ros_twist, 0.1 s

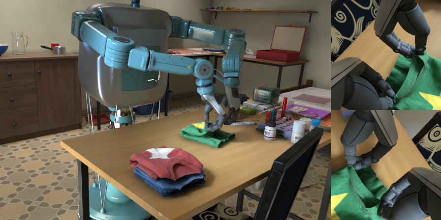R 542 9 69, -37 -5 -93, 81 47 -35, 0, tips 14 45 122, 20 54 125, 5 55 125. L 528 110 70, -37 -5 -93, -91 24 35, 0, tips 11 -45 122, 20 -56 125, 4 -57 125. Base. Camera 1246 -840 440, -71 64 -28, 66 75 4

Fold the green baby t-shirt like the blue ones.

right_twist: {linear: {x: 0.019, y: 0.007, z: -0.051}, angular: {x: 0.00, y: 0.00, z: 0.00}}
right_gripper: {position: 0.000}
right_thumb: {thumb_x: 0.000, thumb_y: 0.000, thumb_z: 0.000}
right_index: {index_x: 0.000, index_y: 0.000, index_z: 0.000}
right_middle: {middle_x: 0.000, middle_y: 0.000, middle_z: 0.000}
left_twist: {linear: {x: 0.023, y: -0.004, z: -0.050}, angular: {x: 0.00, y: 0.00, z: 0.08}}
left_gripper: {position: 0.000}
left_thumb: {thumb_x: 0.000, thumb_y: 0.000, thumb_z: 0.000}
left_index: {index_x: 0.000, index_y: 0.000, index_z: 0.000}
left_middle: {middle_x: 0.000, middle_y: 0.000, middle_z: 0.000}
cmd_vel: {linear: {x: 0.000, y: 0.000}, angular: {z: 0.00}}
